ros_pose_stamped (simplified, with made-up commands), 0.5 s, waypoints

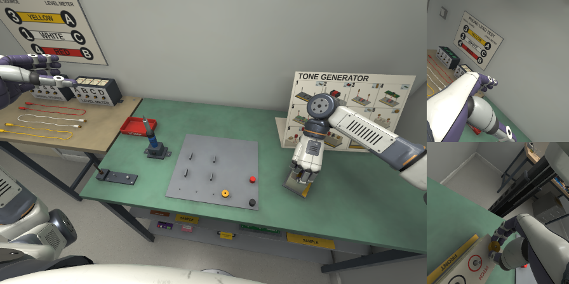R 462 -228 931, 0 0 -100, -98 17 0, 16, tips 15 31 125, 24 62 125, 6 63 125, -10 43 56, -22 41 51. L 442 400 1247, 76 -56 -33, -61 -79 -6, 96, tips 15 12 123, 21 -106 124, 4 -106 125, -13 -107 122, -28 -104 102. Base. Camera 126 12 1446, 64 10 -76, 15 -99 0
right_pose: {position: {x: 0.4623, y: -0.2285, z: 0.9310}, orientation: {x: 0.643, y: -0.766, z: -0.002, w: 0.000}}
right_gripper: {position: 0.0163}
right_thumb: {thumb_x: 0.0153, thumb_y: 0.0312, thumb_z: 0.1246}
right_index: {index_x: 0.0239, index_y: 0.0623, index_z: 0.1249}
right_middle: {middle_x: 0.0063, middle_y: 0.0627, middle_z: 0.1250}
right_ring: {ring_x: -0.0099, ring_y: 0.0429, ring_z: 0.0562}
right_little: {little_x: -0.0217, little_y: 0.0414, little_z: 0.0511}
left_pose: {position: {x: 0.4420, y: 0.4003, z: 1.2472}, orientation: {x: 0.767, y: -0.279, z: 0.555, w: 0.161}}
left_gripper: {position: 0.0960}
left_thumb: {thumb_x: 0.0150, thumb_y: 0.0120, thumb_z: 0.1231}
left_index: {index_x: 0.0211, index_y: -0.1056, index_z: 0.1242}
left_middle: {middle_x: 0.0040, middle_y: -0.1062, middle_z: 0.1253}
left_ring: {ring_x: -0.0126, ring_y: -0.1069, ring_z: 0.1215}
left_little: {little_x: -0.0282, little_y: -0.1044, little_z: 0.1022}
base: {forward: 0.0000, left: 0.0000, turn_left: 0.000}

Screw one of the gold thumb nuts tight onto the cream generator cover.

right_pose: {position: {x: 0.4627, y: -0.2287, z: 0.9298}, orientation: {x: 0.351, y: -0.936, z: 0.000, w: -0.001}}
right_gripper: {position: 0.0013}
right_thumb: {thumb_x: 0.0168, thumb_y: 0.0507, thumb_z: 0.1181}
right_index: {index_x: 0.0222, index_y: 0.0540, index_z: 0.1222}
right_middle: {middle_x: 0.0053, middle_y: 0.0512, middle_z: 0.1195}
right_ring: {ring_x: -0.0100, ring_y: 0.0432, ring_z: 0.0561}
right_little: {little_x: -0.0213, little_y: 0.0414, little_z: 0.0513}
left_pose: {position: {x: 0.4426, y: 0.4001, z: 1.2471}, orientation: {x: 0.767, y: -0.279, z: 0.555, w: 0.161}}
base: {forward: 0.0000, left: 0.0001, turn_left: 0.000}
